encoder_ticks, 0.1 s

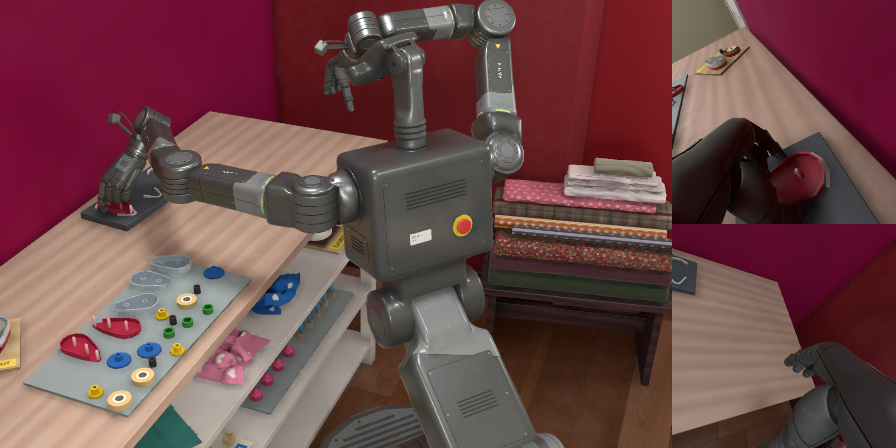R joints 147 23 -97 107 -82 84 -97, 436 -22 1098, 0 0 -100, 100 0 0, 96, tips 15 -12 123, 21 106 124, 4 106 125, -13 107 122, -28 104 102. L joints 97 40 -86 47 49 -105 134, 620 524 860, 22 17 -96, 59 -81 0, 32, tips 15 -13 124, 15 -76 125, 6 -44 66, -10 -42 59, -21 -41 54. Torso joints 183. Base. Camera -1387 873 1941, 78 -37 -51, -44 -90 -1
3719,2314,942,3266,1120,3008,940,96,15,-12,123,21,106,124,4,106,125,-13,107,122,-28,104,102,3147,2499,1072,2586,2604,854,3569,32,15,-13,124,15,-76,125,6,-44,66,-10,-42,59,-21,-41,54,183,0,0,2048

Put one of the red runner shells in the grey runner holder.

3719,2314,942,3266,1120,3008,940,96,15,-12,123,21,106,124,4,106,125,-13,107,122,-28,104,102,3148,2488,1075,2558,2614,849,3542,18,15,-18,124,15,-71,125,6,-44,66,-10,-41,60,-21,-41,54,183,0,0,2048
